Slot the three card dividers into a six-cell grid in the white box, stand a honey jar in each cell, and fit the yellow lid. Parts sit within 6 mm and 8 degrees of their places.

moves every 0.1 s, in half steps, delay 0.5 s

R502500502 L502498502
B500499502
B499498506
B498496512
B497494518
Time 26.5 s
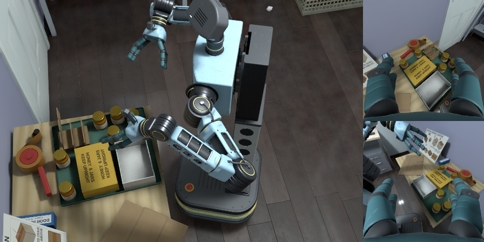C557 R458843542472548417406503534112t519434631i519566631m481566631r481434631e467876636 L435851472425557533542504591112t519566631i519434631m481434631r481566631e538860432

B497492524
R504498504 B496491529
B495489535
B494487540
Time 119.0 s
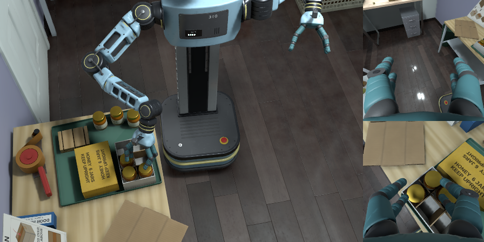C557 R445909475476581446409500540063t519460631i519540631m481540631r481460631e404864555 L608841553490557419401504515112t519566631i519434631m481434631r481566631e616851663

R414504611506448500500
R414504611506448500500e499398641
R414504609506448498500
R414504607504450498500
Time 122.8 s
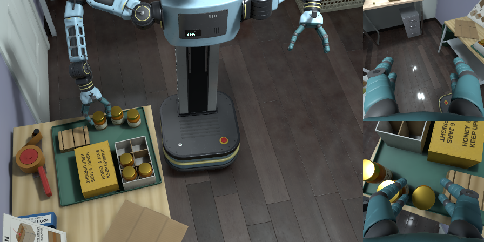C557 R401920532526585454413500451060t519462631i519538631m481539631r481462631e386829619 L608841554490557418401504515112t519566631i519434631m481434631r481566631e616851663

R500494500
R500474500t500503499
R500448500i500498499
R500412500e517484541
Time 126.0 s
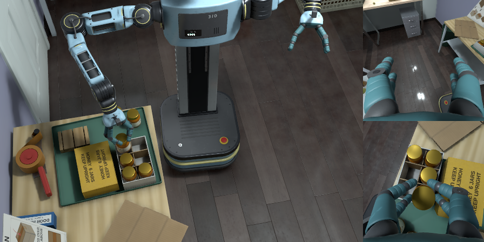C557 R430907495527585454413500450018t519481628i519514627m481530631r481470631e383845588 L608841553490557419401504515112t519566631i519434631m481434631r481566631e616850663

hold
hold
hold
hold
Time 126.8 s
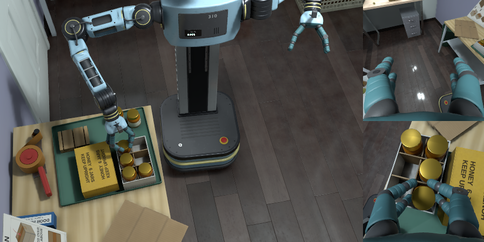C557 R430919495526585454413500450018t519481628i519514627m481530631r481470631e384849586 L608841553490557419401504515112t519566631i519434631m481434631r481566631e616850663

Rt500498501i500503501m500486497r500514497
Rt500491502i500512503m500496499r500505499
Rt500483503i500521504m500506500r500494500
Rt500482502i500522503m500510500r500491500
Ri500516501m500510500r500490500
R500498502m500506500r500493500
Rr500497500
hold
R500488502
R500470502
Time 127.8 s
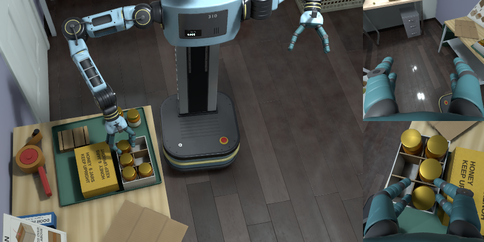C557 R430919495526585454413500450049t519466631i519531631m481534631r481466631e384849586 L608841553490557418401504515112t519566631i519434631m481434631r481566631e616850663

R501450516500496500500
R507438538500486500500
R513444567500476500500
R519466593500466500500e495440563
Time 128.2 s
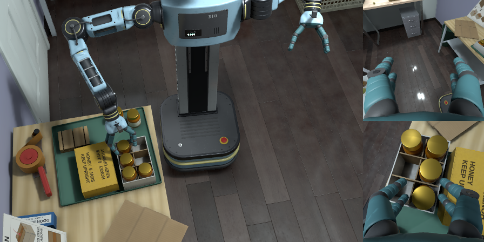C557 R430919495526585454413500450063t519460631i519539631m481540631r481460631e384849586 L608841553490557418401504515112t519566631i519434631m481434631r481566631e616850663

R524488610500458500500
R525502618500454498500
R525506618502454498500
R525508618502454498500
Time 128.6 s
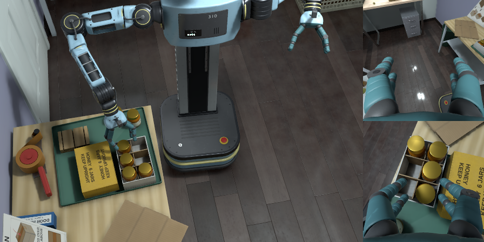C557 R431911499528585455415500447063t519460631i519539631m481540631r481460631e383845589 L608841553490557419401504515112t519566631i519434631m481434631r481566631e616850663

R524508604502460500500
R520506585502466500500
R514504557502476498500
R508502531
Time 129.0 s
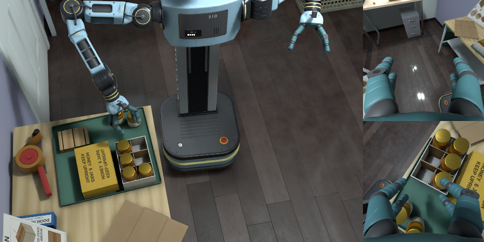C557 R435909519538585463432499427063t519460631i519539631m481540631r481460631e383832602 L608841554490557418401504515112t519566631i519434631m481434631r481566631e617851663

R503502514
hold
R500500502500500500500
hold
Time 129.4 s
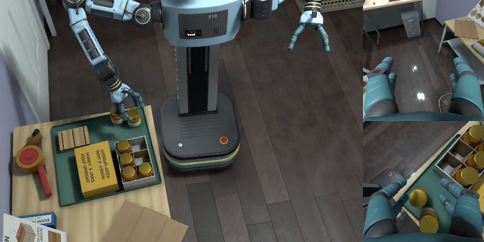C557 R438910533544585471446500416063t519460631i519539631m481540631r481460631e384827608 L608841554490557418401504515112t519566631i519434631m481434631r481566631e617851663

hold
R498514502
R498526502500500502500
R498538502
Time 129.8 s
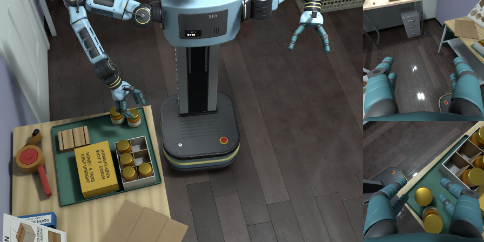C557 R439910535546585473450501414063t519460631i519539631m481540631r481460631e385826610 L608841554490557418401504515112t519566631i519434631m481434631r481566631e617851663

R498542502
R498540502
R498534502
R500522502
R500512502
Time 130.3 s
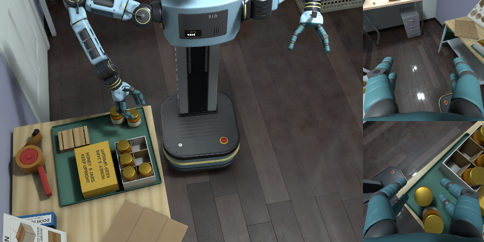C557 R439913536546585473449500414063t519460631i519539631m481540631r481460631e385827610 L608841554490557418401504515112t519566631i519434631m481434631r481566631e617851663

hold
hold
hold
hold
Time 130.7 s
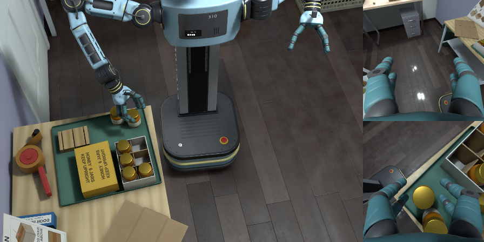C557 R438919536546585473450500414063t519460631i519539631m481540631r481460631e384829606 L608841554490557418401504515112t519566631i519434631m481434631r481566631e617851663

hold
R500500500
R500500498
hold
hold
R500500500
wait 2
Rt500511500i500488500m500488500r500512500
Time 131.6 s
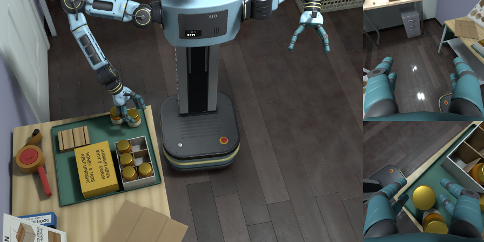C557 R438920536545585473449500414063t519460631i519539631m481540631r481460631e384829605 L608841554490557418401504515112t519566631i519434631m481434631r481566631e617851663

R500502500
Rt500512500i500488500m500488500r500512500
R500504502t500502500i500497500m500497500r500503500
R500502502t500504499i500494499m500493499r500507499
R500500502t500506498i500489497m500486497r500514497
R500498500t500509497i500486496m500483496r500517496
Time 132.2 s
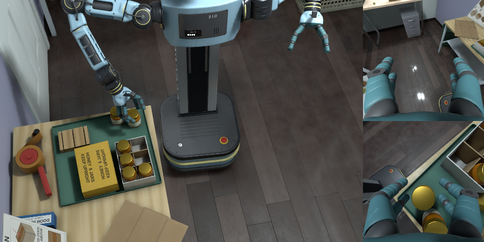C557 R438920536545585473449500414054t519465632i519535631m481535631r481464631e384830605 L608841554490557418401504515112t519566631i519434631m481434631r481566631e617851663

R500494500
R500478500
R500454500t500501500i500498500
R500420500
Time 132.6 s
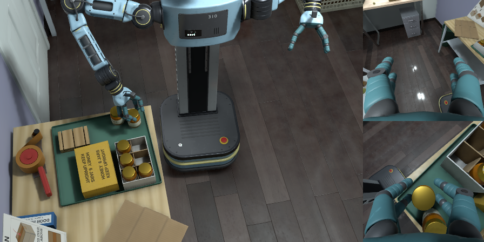C557 R438920536545585473449500414038t519473631i519526631m481531631r481469631e384830605 L608841554490557418401504515112t519566631i519434631m481434631r481566631e617851663

R500396500
R503382488e509486545
R510386471m500484496e502500522
R517418437
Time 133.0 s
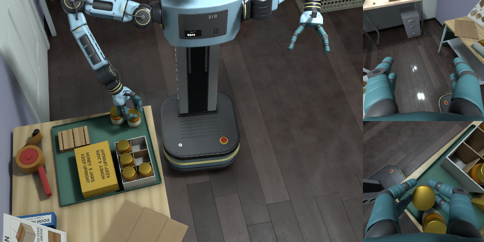C557 R438919535545585473449500414018t519480628i519514627m481530631r481470631e384829606 L608841553490557418401504515112t519566631i519434631m481434631r481566631e617851663

R525456402
R529486379
R532500369
R532506367
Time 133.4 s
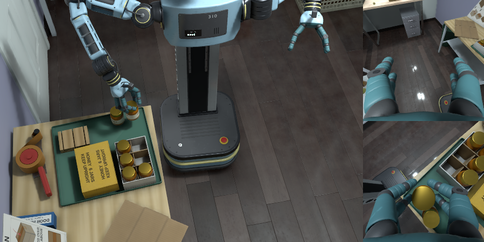C557 R439902534545585473449500414018t519480629i519514628m481530631r481470631e386825613 L608841554490557418401504515112t519566631i519434631m481434631r481566631e617851663

R534506369
R534508371
R533506375
R528506396e547560408
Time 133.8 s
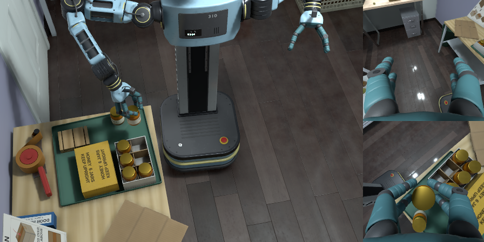C557 R442895519545585474450501413018t519480629i519514628m481530631r481470631e383832603 L608841554490557418401504515112t519566631i519434631m481434631r481566631e616851663

R522504422
R515502455498500500500
hold
hold
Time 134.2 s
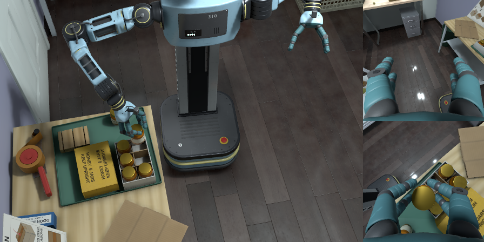C557 R447896497546585475450501413018t519481629i519514628m481530631r481470631e385850581 L608841553490557418401504515112t519566631i519434631m481434631r481566631e616851663

hold
hold
hold
R498518504498502500500
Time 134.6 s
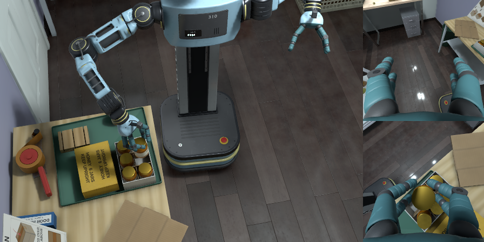C557 R451897485546585474450501413018t519481629i519514628m481530631r481470631e393859567 L608841553490557419401504515112t519566631i519434631m481434631r481566631e616851663

R496538506
R496556506
R496564504
R498568504
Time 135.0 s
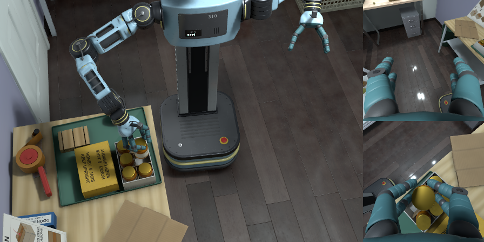C557 R451897484546585474450501413018t519481629i519514628m481530631r481470631e393859567 L608841553490557418401504515112t519566631i519434631m481434631r481566631e616851663

R500566502
R500560504
R498552504
R498540502
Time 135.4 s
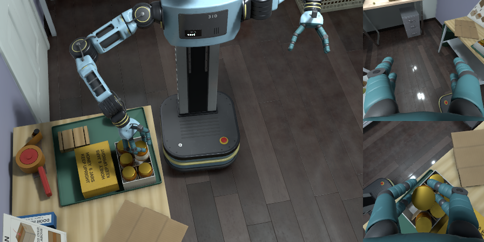C557 R451903485546585473449500414018t519481629i519514628m481530631r481470631e392860568 L608841553490557419401504515112t519566631i519434631m481434631r481566631e616851663

R500530502
R500518502
hold
hold
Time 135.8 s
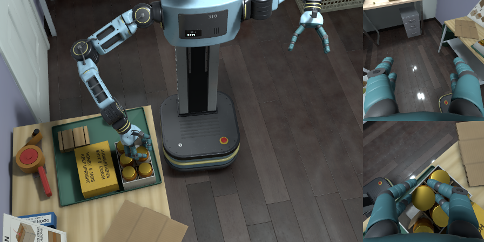C557 R451914485546585473449500414018t519481629i519514628m481530631r481470631e393863569 L608841553490557419401504515112t519566631i519434631m481434631r481566631e616851663

hold
hold
hold
hold
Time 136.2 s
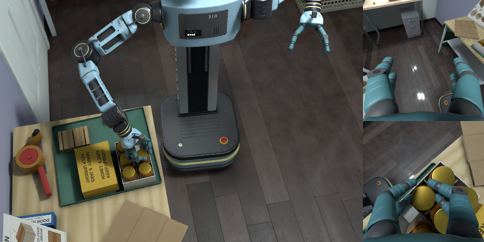C557 R451919485546585473449500414018t519481629i519514628m481530631r481470631e394864569 L608841553490557419401504515112t519566631i519434631m481434631r481566631e616851663

R500498504
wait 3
Rt500498501i500502501m500486497r500514497
Rt500491502i500511503m500495499r500505499
Rt500483502i500522503m500506500r500494500
Rt500482501i500523502m500510500r500491500
Rm500510500r500490500
Rm500507500r500494500
Rm500503500
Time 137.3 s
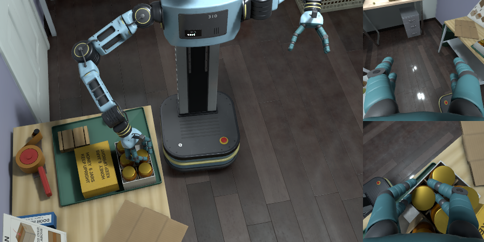C557 R451919485546585473449500414020t519479629i519515628m481530631r481470631e394864569 L608841553490557419401504515112t519566631i519434631m481434631r481566631e616851663

hold
R500488502
R498466502
R491446517500502500500
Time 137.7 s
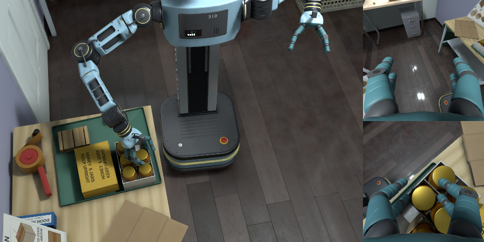C557 R451919485546585473449500414060t519461631i519537631m481539631r481461631e394864569 L608841553490557419401504515112t519566631i519434631m481434631r481566631e616851663

R475434544500506500500
R458442575500510500500
R442466603500514500500
R435488619500516500500
R431500626502516500500
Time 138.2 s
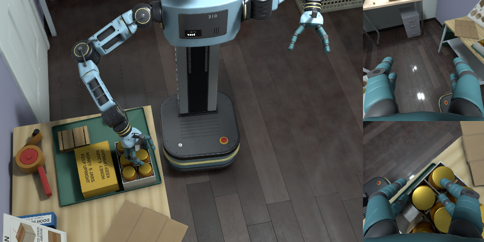C557 R451918485546585473449500414063t519460631i519539631m481540631r481460631e393864569 L608841553490557419401504515112t519566631i519434631m481434631r481566631e616851663

R430506630502516500500
R428506630502516500500e505376618
R428506630502518500500e521390613
R427506628502518498500
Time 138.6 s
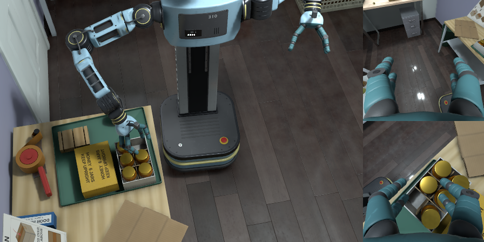C557 R445909495544585470445499417063t519460631i519539631m481540631r481460631e386854579 L608841553490557419401504515112t519566631i519434631m481434631r481566631e616851663

R435506615502516498500
R447506592502514498500
R465504563
R481502536
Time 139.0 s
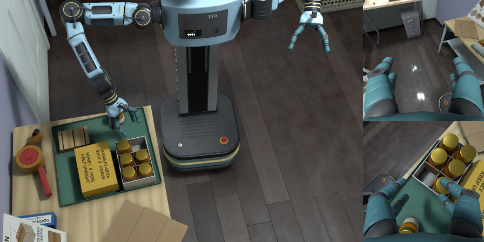C557 R433909515541585466437499422063t519460631i519539631m481540631r481460631e383833598 L608841553490557418401504515112t519566631i519434631m481434631r481566631e616851663

hold
hold
hold
hold
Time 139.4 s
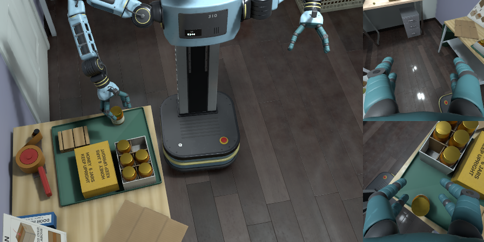C557 R422910534538584462430500428063t519460631i519539631m481540631r481460631e388820616 L608841554490557418401504515112t519566631i519434631m481434631r481566631e616850663

hold
hold
R500502498
hold
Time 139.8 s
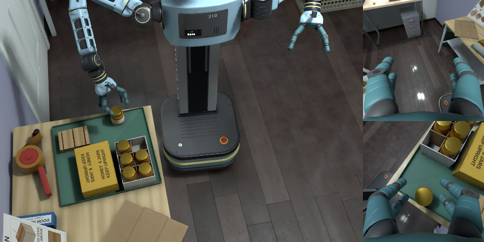C557 R420910538538584462429500430063t519460631i519539631m481540631r481460631e389819620 L608841554490557418401504515112t519566631i519434631m481434631r481566631e616850663

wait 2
R498512500
R498524502500502502500
R498536502
R500540502
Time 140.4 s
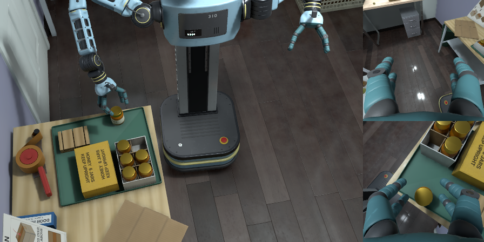C557 R420911538538585462429500430063t519460631i519539631m481540631r481460631e389819620 L608841554490557418401504515112t519566631i519434631m481434631r481566631e616850663

R500538502
R500532502
R500522502
R500512502
hold
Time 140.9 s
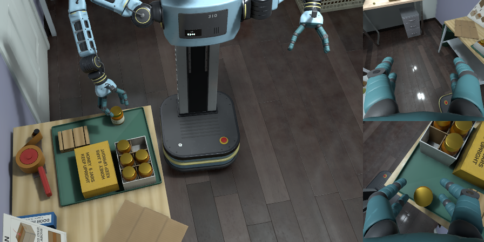C557 R420914538537585462429500430063t519460631i519539631m481540631r481460631e388820618 L608841554490557418401504515112t519566631i519434631m481434631r481566631e616850663

hold
hold
Rt500512500i500488500m500488500r500512500
R500500500
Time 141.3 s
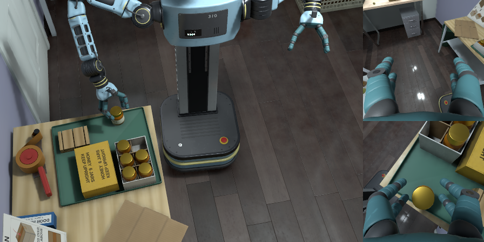C557 R420919538537585462428500430063t519460631i519539631m481540631r481460631e387822615 L608841554490557418401504515112t519566631i519434631m481434631r481566631e616850663

R500502500t500512500i500488500m500488500r500512500
Rt500502500i500497500m500497500r500503500
Rt500502500i500495499m500493499r500507499
R500500500t500505498i500490497m500487497r500513497
R500498500t500508498i500486497m500483496r500517496
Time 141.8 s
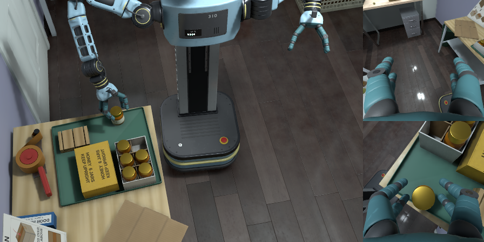C557 R420920539537585462428500430053t519466631i519535631m481536631r481465631e387822615 L608841554490557418401504515112t519566631i519434631m481434631r481566631e616850663

R500494500i500489497m500484496
R500476500i500494498
R500450500i500498499
R500414500
